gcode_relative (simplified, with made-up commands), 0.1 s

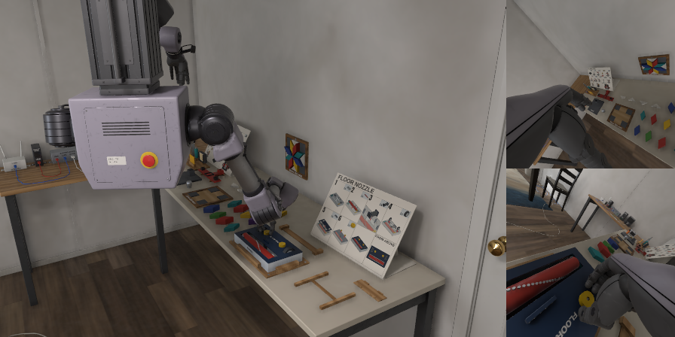R 477 -366 68, 2 0 -100, 66 75 1, 32, tips 15 23 124, 23 71 125, 5 69 125, -11 40 66, -27 38 59. L 643 -31 668, 0 0 -100, -100 0 0, 96, tips 15 12 123, 26 -105 124, 5 -106 125, -16 -106 122, -40 -102 103. Base. Camera -1198 -352 967, 94 2 -35, 1 -100 -2

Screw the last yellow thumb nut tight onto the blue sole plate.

T1 G91 G1 X0.0 Y0.0 Z0.0 A0.2 B-0.2 C3.3 S27.3
T1 M100 (thumb) 0.0 2.5 0.0
T1 M100 (index) 0.1 -2.0 0.0
T1 M100 (middle) 0.0 -2.8 -0.3
